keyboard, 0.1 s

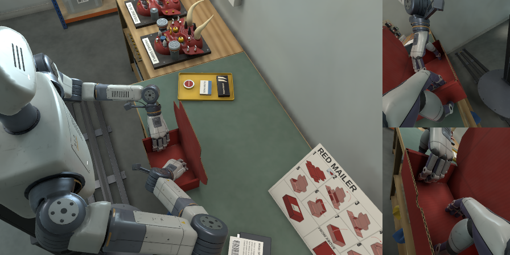R -77 1164 503, 0 100 0, 46 0 89, 79, tips 14 1 125, 21 95 125, 4 96 125, -13 96 122, -28 97 106. L -159 1154 650, -13 98 -13, -39 7 92, 25, tips 16 -33 122, 21 -73 125, 5 -75 125, -12 -77 122, -27 -74 109. Camera 1181, 0 84 54, 100 0 0

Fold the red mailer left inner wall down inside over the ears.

R> z3 L> x16 thumb 0 -2 0 index 0 1 0 ring 0 1 0
